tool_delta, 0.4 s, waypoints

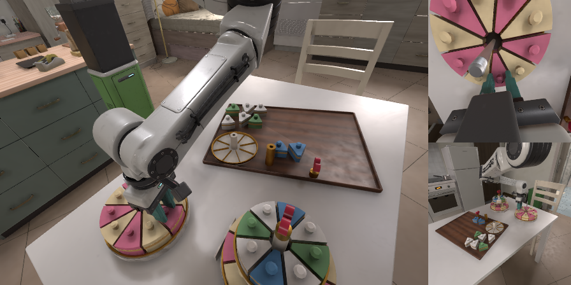R -156 406 238, 0 100 0, 36 0 93, 26. Base. Camera 484, -7 66 75, 99 10 0

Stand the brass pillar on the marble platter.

R500500488500501499500 B500500500
